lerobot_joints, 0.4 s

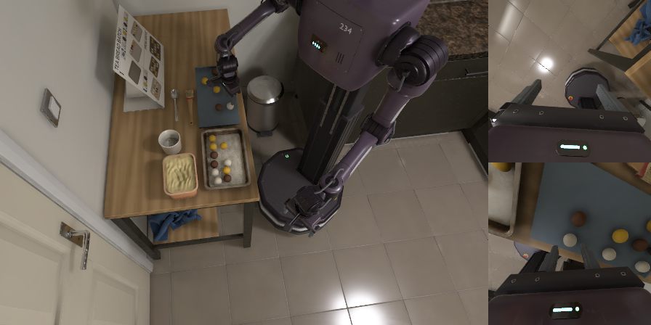R joints -42 32 18 108 -64 -49 73, 209 -377 875, 0 0 -100, -16 -99 0, 44. L joints -5 -1 6 96 -18 -92 12, 423 239 911, 0 0 -100, 0 -100 0, 110. Torso joints 930. Base. Camera 824 379 2014, -33 -36 -87, -74 68 1
{"right_j1.pos": -41.7, "right_j2.pos": 32.1, "right_j3.pos": 18.3, "right_j4.pos": 107.8, "right_j5.pos": -64.0, "right_j6.pos": -49.2, "right_j7.pos": 73.3, "right_grip.pos": 40, "left_j1.pos": -4.8, "left_j2.pos": -0.9, "left_j3.pos": 6.4, "left_j4.pos": 96.5, "left_j5.pos": -17.9, "left_j6.pos": -91.8, "left_j7.pos": 11.6, "left_grip.pos": 100, "t1.pos": 930.4, "forward.pos": 0.0, "left.pos": 0.0, "turn_left.pos": 0.0}

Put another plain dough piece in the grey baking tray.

{"right_j1.pos": -40.7, "right_j2.pos": 31.7, "right_j3.pos": 14.5, "right_j4.pos": 103.0, "right_j5.pos": -56.2, "right_j6.pos": -48.4, "right_j7.pos": 66.9, "right_grip.pos": 40, "left_j1.pos": -4.7, "left_j2.pos": -0.9, "left_j3.pos": 6.4, "left_j4.pos": 96.5, "left_j5.pos": -17.9, "left_j6.pos": -91.8, "left_j7.pos": 11.6, "left_grip.pos": 100, "t1.pos": 930.4, "forward.pos": 0.0, "left.pos": 0.0, "turn_left.pos": 0.0}
